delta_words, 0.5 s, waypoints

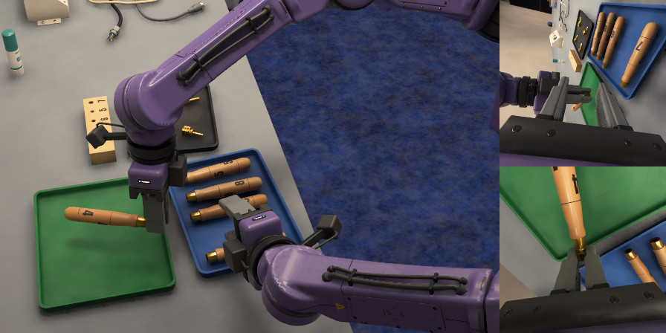R -148 899 877, -2 99 -11, 16 12 98, 13. L -31 837 816, -39 34 86, 14 94 -31, 42. Camera 976, -1 67 74, 100 1 0

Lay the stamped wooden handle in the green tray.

R left 10 down 20 near 7 tipnear 3 ccw 21 close 13 L right 0
